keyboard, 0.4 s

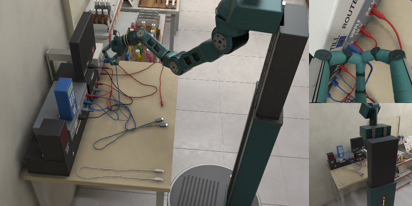R -217 1127 1495, -49 87 5, 87 49 -10, 0, tips 0 -6 134, 8 5 139, -8 5 139. Base. Camera 1220, 1 69 72, 100 -1 0

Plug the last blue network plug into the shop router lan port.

> a4 f1 s2 e1 j1 z6
